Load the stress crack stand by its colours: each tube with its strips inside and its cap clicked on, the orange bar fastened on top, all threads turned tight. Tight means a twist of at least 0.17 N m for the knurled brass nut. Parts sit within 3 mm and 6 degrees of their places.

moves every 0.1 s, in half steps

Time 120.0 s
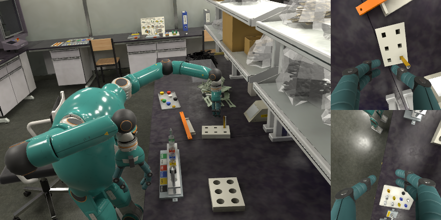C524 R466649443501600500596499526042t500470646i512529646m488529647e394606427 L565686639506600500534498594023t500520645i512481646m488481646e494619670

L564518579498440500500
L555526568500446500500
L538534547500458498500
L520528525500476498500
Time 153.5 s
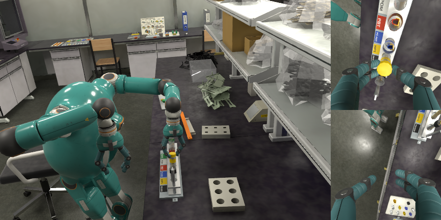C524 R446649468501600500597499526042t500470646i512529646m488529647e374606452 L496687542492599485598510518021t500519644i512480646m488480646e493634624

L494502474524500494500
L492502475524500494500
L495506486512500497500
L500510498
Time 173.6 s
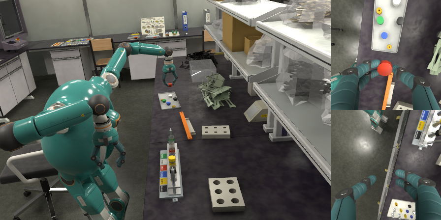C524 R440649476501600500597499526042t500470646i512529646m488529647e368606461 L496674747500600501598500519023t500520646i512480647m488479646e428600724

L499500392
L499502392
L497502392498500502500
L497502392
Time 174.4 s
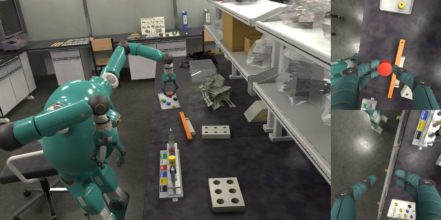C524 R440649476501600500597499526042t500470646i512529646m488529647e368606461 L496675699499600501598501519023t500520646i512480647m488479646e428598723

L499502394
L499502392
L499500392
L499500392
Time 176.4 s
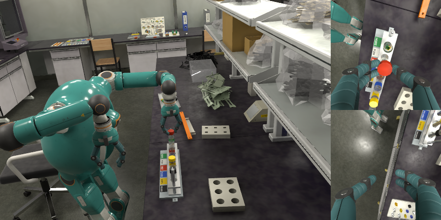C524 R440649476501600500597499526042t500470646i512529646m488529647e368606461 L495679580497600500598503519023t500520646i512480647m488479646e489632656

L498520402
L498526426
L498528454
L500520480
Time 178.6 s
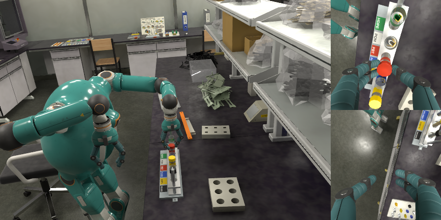C524 R440649477501600500597499526042t500470646i512529646m488529647e368606461 L495690565497600499598503519022t500519645i512480646m488480646e488637638

Lt500474488i500522492m500521493
L500514502t500472486i500523491m500522492
L500500502t500470484i500525490m500524491
L500494502i500526490m500525490
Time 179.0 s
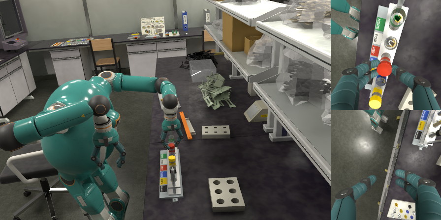C524 R441649476501600501597499526042t500470646i512529646m488529647e368606460 L495689565496600500598504519021t500518644i512480646m488479646e488637638

L500490502
hold
hold
hold
hold
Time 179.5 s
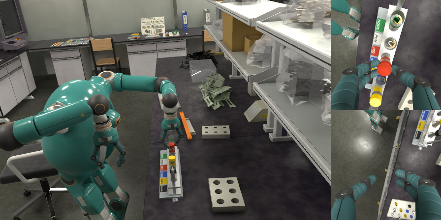C524 R440649476501600500597499526042t500470646i512529646m488529647e368606461 L495688565496600500598504519021t500518644i512480646m488479646e488636638

L500486500t500471485i500525490m500524491
L498474502
L498480502
L500494502
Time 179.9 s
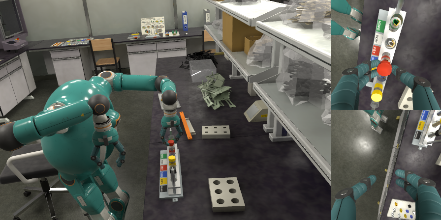C524 R440649476501600500597499526042t500470646i512529646m488529647e368606461 L495684565496600500598504519022t500518644i512480646m488479646e488634638

hold
Lt500472486i500524490m500523491
L500502500
L502508498498500502500
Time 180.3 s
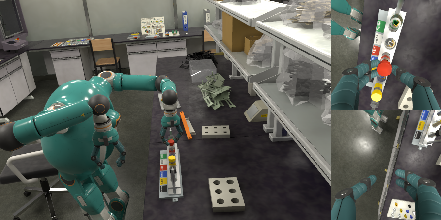C524 R440649476501600500597499526042t500470646i512529646m488529647e368606461 L495684565496600500598504519022t500518644i512480646m488479646e488634639

L502516498498500504500
L502518498
L500518498500500502500
L500518500
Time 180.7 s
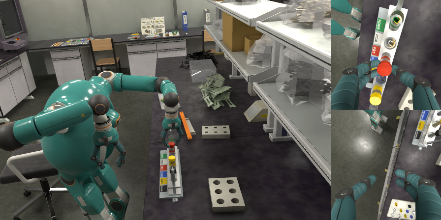C524 R440649476501600500597499526042t500470646i512529646m488529647e368606461 L495687565494600499598506519022t500518644i512480646m488479646e488636638

L500522500
L500528500
L500536502
L500538502
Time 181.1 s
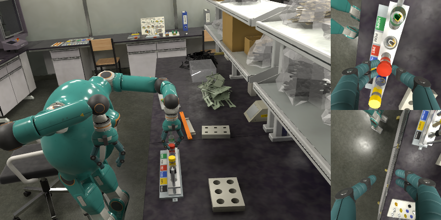C524 R440649477501600500597499526042t500470646i512529646m488529647e368606461 L495690565495600498598506519021t500518644i512480646m488479646e488637639

L500534502t500471485i500525490m500525490
L500516502t500469483i500527489m500526489
L498500502i500528489m500527489
L500494502
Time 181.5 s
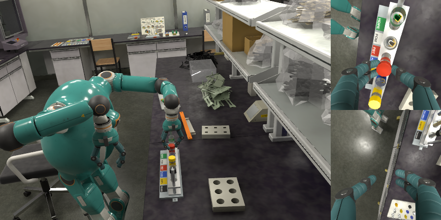C524 R440649476501600501597499526042t500470646i512529646m488529647e368606460 L495690565494600499598506519021t500517644i512479646m488479646e488637638

L500492502
L498492500
hold
L500498500
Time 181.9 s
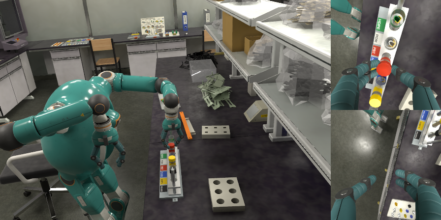C524 R440649476501600500597499526042t500470646i512529646m488529647e368606461 L495689565494600499598506519021t500517644i512479646m488479646e488636638

hold
hold
L502504500496500500500
L502506502494500500500
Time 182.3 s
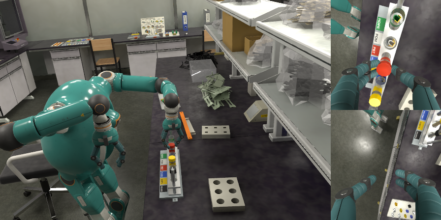C524 R440649476501600500597499526042t500470646i512529646m488529647e368606461 L496689565494600498598506519021t500517644i512479646m488479646e488637639

L500506502t500470484m500526489
L500504500
hold
L500502500
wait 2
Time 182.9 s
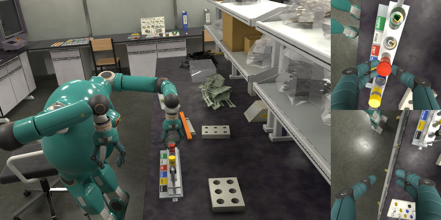C524 R440649476501600500597499526042t500470646i512529646m488529647e368606461 L496690565494600497598507519021t500518644i512479646m488479646e488637640

E503500
E519500
E547500
E574500
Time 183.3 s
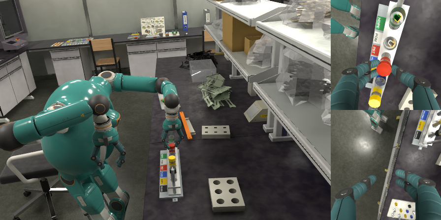C524 R440649476501600500597499526042t500470646i512529646m488529647e368606461 L496690565494600497598507519021t500518644i512479646m488479646e488637640

E585500
E573500
E546500
hold
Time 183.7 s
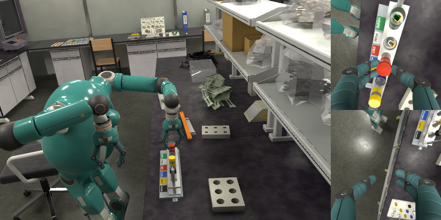C524 R440649476501600500597499526042t500470646i512529646m488529647e368606461 L496690565494600497598507519021t500518644i512479646m488479646e488637640

hold
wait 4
Lt500480491i500518493m500517494
L499500502t500495498i500505499m500504499
Lt500501500i500499500m500499500
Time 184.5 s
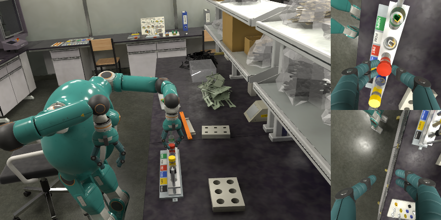C524 R440649476501600500597499526042t500470646i512529646m488529647e368606461 L495690565494600497598507518023t500519644i512479646m488478646e488637640

L499496502t500502500i500498500m500498500
L499478504t500502500i500497500m500497500
L499458510t500505500i500495500m500495500
L499460546t500510501i500492500m500491500
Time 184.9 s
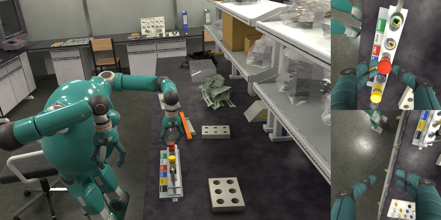C524 R440649476501600500597499526042t500470646i512529646m488529647e368606461 L495685566494600497598507519030t500522644i512475647m488475646e489635641

L498476584i500494500m500495500
L499492604500500500500
L498500608
L496504607503500499500
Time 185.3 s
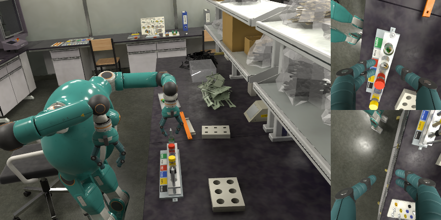C524 R440649476501600500597499526042t500470646i512529646m488529647e368606461 L495682587494600496598506519044t500531645i512470647m488470646e489634662

L497508605t500501500
L499512606
L498512608
L497512605
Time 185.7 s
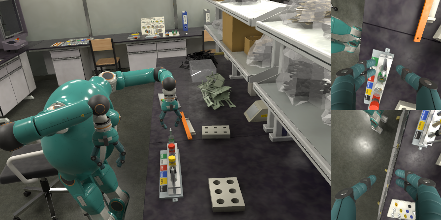C524 R440649476501600501597499526042t500470646i512529646m488529647e368606461 L494684611495600497598505519044t500531645i512470647m488470646e482633685

L497514605
L497516605503500499500
L498516608
L497514605e430462579
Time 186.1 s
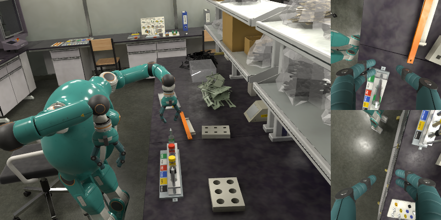C524 R440649476501600501597499526042t500470646i512529646m488529647e368606461 L493687634496600498598505519045t500531645i512470647m488470646e469629705

L498516603
L499516606
L499516606
L498516603501500498500
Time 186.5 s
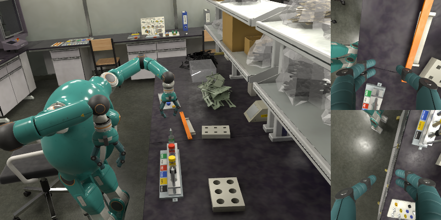C524 R440649476501600501597499526042t500470646i512529646m488529647e368606461 L493690658495600498598505519045t500531645i512470647m488470646e453620719

L498518603
L497518605
L497518605
L499518606503500499500
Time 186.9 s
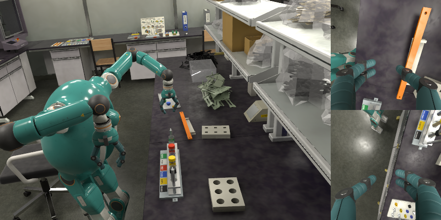C524 R440649476501600500597499526042t500470646i512529646m488529647e368606461 L492694681496600498598504519045t500531645i512470647m488470646e439609723

L499518606
L497518605
L497518605501500498500
L498518603
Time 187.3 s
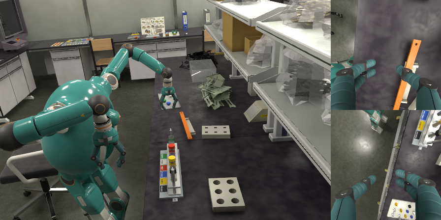C524 R440649476501600500597499526042t500470646i512529646m488529647e368606461 L491698704497600499598503519045t500531645i512470647m488470646e432602724

L499518604
L499520606
L497520605
L498520603503500499500
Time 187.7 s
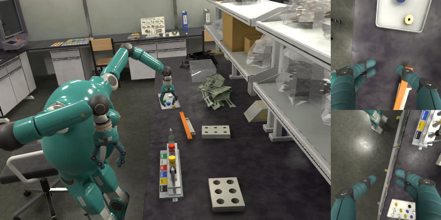C524 R440649476501600500597499526042t500470646i512529646m488529647e368606461 L491702727497600499598503519045t500531645i512470647m488470646e431602724

L498520603
L498520603501500498500
L497522605
L497524605
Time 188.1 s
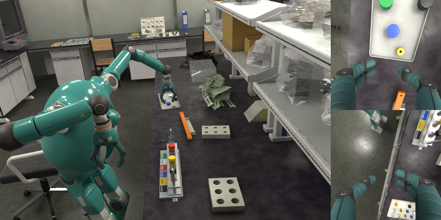C524 R440649476501600500597499526042t500470646i512529646m488529647e368606461 L490707751498600499598502519045t500531645i512470647m488470646e434608725

L499524599503502499500
L498522578
L498520552503500499500
L501512528
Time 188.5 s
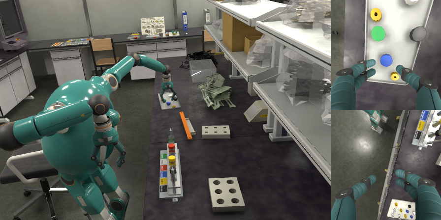C524 R440649476501600500597499526042t500470646i512529646m488529647e368606461 L490712768499600500598501519045t500531645i512470647m488470646e439620726

Le508502496
L500500500
hold
hold
